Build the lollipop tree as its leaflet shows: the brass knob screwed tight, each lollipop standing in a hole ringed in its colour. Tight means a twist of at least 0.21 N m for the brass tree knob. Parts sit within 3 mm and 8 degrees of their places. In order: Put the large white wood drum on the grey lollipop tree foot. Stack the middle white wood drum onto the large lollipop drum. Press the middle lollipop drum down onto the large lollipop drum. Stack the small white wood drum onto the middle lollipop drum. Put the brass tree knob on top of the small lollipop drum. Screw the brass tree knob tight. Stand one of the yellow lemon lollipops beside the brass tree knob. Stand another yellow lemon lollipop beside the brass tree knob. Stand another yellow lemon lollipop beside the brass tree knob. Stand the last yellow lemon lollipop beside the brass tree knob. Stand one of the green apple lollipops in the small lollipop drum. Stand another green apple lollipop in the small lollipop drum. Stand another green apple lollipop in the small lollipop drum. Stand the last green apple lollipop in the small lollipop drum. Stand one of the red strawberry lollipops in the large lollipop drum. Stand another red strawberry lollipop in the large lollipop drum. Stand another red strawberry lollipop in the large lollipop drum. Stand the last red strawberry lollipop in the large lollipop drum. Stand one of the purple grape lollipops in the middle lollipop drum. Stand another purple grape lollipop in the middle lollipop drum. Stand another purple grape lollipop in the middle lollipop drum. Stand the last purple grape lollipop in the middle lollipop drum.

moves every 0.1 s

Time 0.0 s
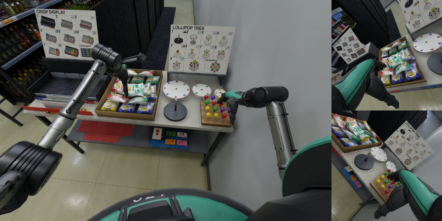C551 R567618347500600501480499598096t515488623i521606624m504606625r487607622l472604602e579602246 L456603371501600501521500402096t515512623i521394624m504394625r487393622l472396602e423580274

hold
B502505500
B506518500
B510532500
B512539500
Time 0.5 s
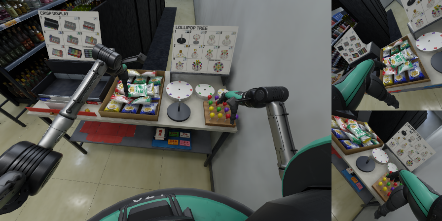C551 R566618347499600501480499598096t515488623i521606624m504606625r487607622l472604602e579602246 L455602371500600501521501402096t515512623i521394624m504394625r487393622l472396602e423580274

B512537500
B508526500
hold
hold
hold
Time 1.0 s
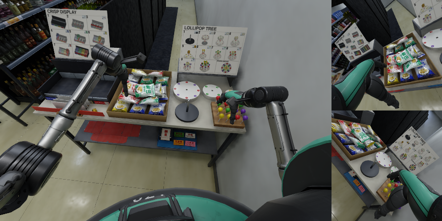C551 R567618347500600501480499598096t515488623i521606624m504606625r487607622l472604602e578602246 L456602371501600501521500402096t515512623i521394624m504394625r487393622l472396602e423580274

hold
hold
hold
hold
hold
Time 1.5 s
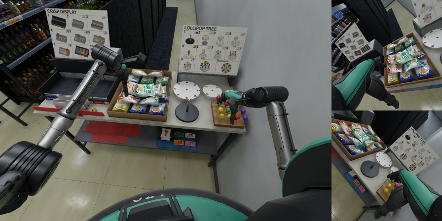C551 R568618347500600501480499598096t515488623i521606624m504606625r487607622l472604602e580602246 L456603371501600500521500402096t515512623i521394624m504394625r487393622l472396602e425580274

hold
hold
hold
Ri499500500m500496500
Ri497500500m500476497r500484501l500495502
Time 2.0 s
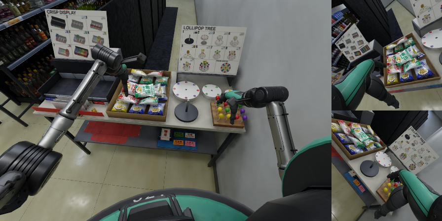C551 R567618347500600501480499598096t515488623i521606624m504604625r487606622l472604602e579602246 L456603371501600500521500402096t515512623i521394624m504394625r487393622l472396602e424580274

Ri496500500m501449480r500456492l502471507
Ri495500500m502445456r502438465l506442491
Rm502466456r503452448l507442463
Rm501488473r502478457l505467455
Rr501497480l501493467 L499500500
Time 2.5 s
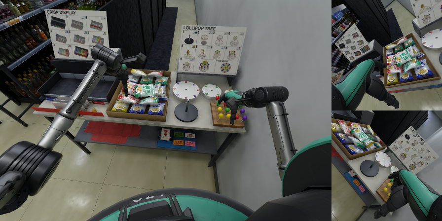C551 R567618347500600501480499598072t515488623i515605624m506544578r490539571l479538568e579602246 L456602371501600501521500402096t515512623i521394624m504394625r487393622l472396602e423580275

Rm500499495r500500495l500500489
Rr500500498l501500498
Rr500501497l500500498
Rr500501497
R497499501t500504501i500491502l500500498 L499500500t500497501i500503501m500504500r500504500l500503502
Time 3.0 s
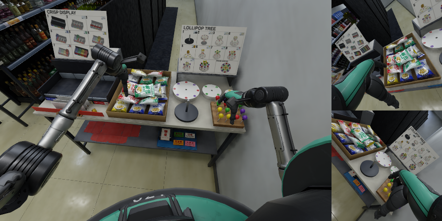C551 R567618347500600501480499598072t515488623i515605624m506544574r490540567l478539560e579602246 L456603371501600500521500402096t515512623i521394624m504394625r487393622l472396602e423580274

R488499504500499501500r500500499 L495501500501502500500t500496501i500505501m500505500r500505500
R477499509499499502500t500504501 L492502500503504500500t500495501m500505500r500505500l500503502
R465499514499498503500t500505501i500499500 L490503500503505500500t500495501i500504500m500505500r500504500l500503502
R457499518499498503500t500508502i500494501m500500499r500500499l500500499 L489503501503505500500t500494501i500503500m500501500r500503500
R452499519499497504500t500504500i500500499m500499500r500499500 L489503501503505500500t500499500i500501500m500501500r500501500l501500500
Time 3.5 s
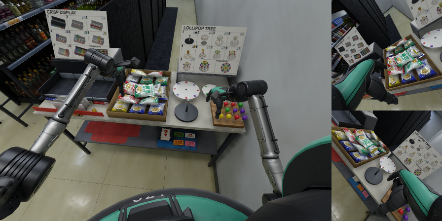C551 R551618353496600499477500597057t515497625i515594626m506544574r490540566l479539560e575603254 L452604372501600505513505401088t515504625i521402625m504400625r488400622l472401605e420582272

R451498520499497504500t500504501i500496501r500500499 L489504501504505500500t500497500i500502500m500501500r500501500l500501500
R450498520499498504500t500496499i500503499m500500501r500500501 L488504501504506499500t500501499i500499500
R450498520499498504500t500499499i500502500e484496528 L487504500504506499500i500499500
R450498520499497504500e488494528 L486504500504506500500i500499500
R452498520499497504500e487492528 L487504500504506500500
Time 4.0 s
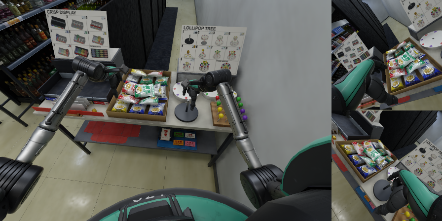C551 R524617364489599496472501596058t515497624i515597626m506544575r490540566l478539559e565602269 L445606372502599512503512401088t515504624i521401625m504401625r488401622l472402605e414583267

R451499520499498505500e488490528 L488504501504506500500
R451499520500498505500e492487530 L487504501504506500500
R451499520500497504500e492485531 L487504501504506500500
R451499520499497504500e488483531 L486504500503506500500
R451498520499498505500e486481532 L487504500503506500500
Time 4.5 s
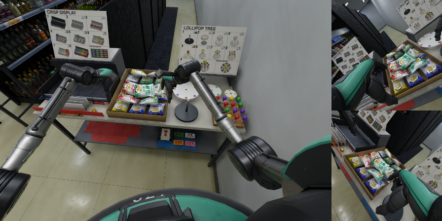C551 R498617375482598492468501595058t515497624i515597626m506544575r490540566l478539559e559595285 L438608373503598518492518402088t515505624i521401625m504401625r488401622l472402605e409583262

R451498520499498505500e487477532 L486504500504506500500
R451499520499498505500e486473533 L487505500504506499500
R452499520500498505500e483470531 L487504501504506499500
R455499520500498505500e476472525 L487504501504506500500
R460498518500498504500 L486504501504507500500
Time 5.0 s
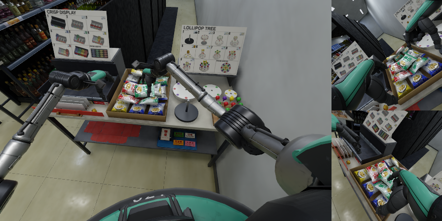C551 R473616385475596490463501593058t515497624i515597626m506544575r490540566l478539559e549580301 L432610374506597525481525405088t515505624i521401625m504401625r488401622l472402605e404583258

R469499513500499503500 L483506500505508500500
R478499508500499503500 L482505500505508500500
R489499504 L490502500
hold
L501499500501500500500
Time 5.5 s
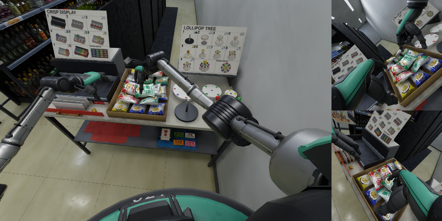C551 R465615388473596489462500593058t515497624i515597626m506544575r490540566l478539559e540574305 L426612374508595529473530409088t515505624i521401625m504401625r488401622l472402605e401582256

hold
L500500500
B501500499
B504500494
B509498486
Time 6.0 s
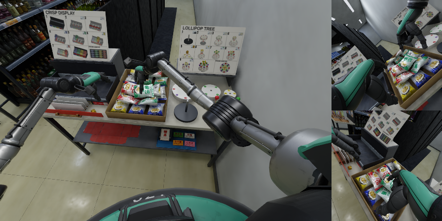C551 R465615389473596489462500593058t515497624i515597626m506544575r490540566l478539559e540575305 L426612374508595530473531409088t515505624i521401625m504401625r488401622l472402605e401582255

B515496477
B521494469
B526492461
B530490454
B533490449
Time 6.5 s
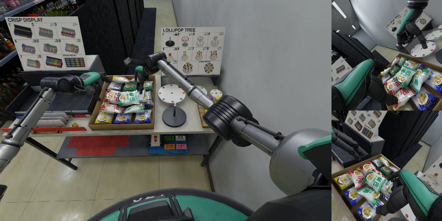C551 R465616388473596489462500593058t515497624i515597626m506544575r490540566l478539559e539575303 L426612374509595530473531409088t515505624i521401625m504401625r488401622l472402605e401582252

R501500500 B536489445
B537488443
B538488442
B537489443
B536489445
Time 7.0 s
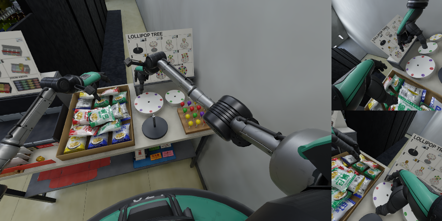C551 R465616388472595489462500593058t515497624i515597626m506544575r490540566l478539559e539574303 L426612374508595529473531409088t515505624i521401625m504401625r488401622l472402605e401582251

B533490449
B530491454
B525492461
B521494469
B515496477
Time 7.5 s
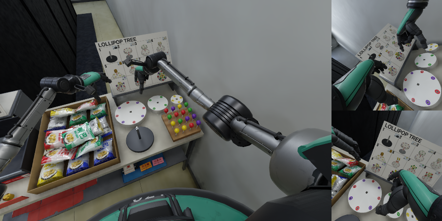C551 R465616388472595489462500593058t515497624i515597626m506544575r490540566l478539559e539574303 L426612374508595529473530409088t515505624i521401625m504401625r488401622l472402605e401582253

B509497486
hold
hold
hold
hold
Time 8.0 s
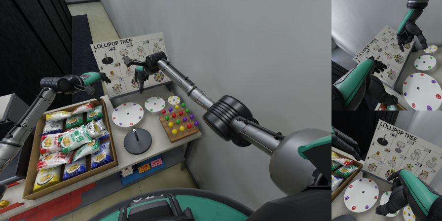C551 R465615388472596489462500593058t515497624i515597626m506544575r490540566l478539559e540575305 L426612374508595530473531409088t515505624i521401625m504401625r488401622l472402605e401582256

hold
hold
hold
hold
hold
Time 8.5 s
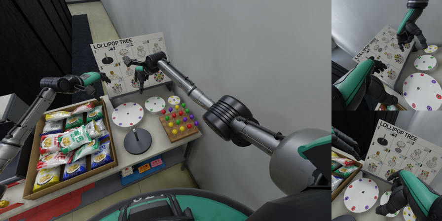C551 R465616388472596489462500593058t515497624i515597626m506544575r490540566l478539559e540575304 L426612374508595530473531409088t515505624i521401625m504401625r488401622l472402605e401582256

R500501499 L500501499
R500507500e498509498 L500507500e501508500
R500514500e496518498 L500514500e501516500
R500522500e496525498 L500522500e501524500
R499525500e497527498 L500525500e501525500
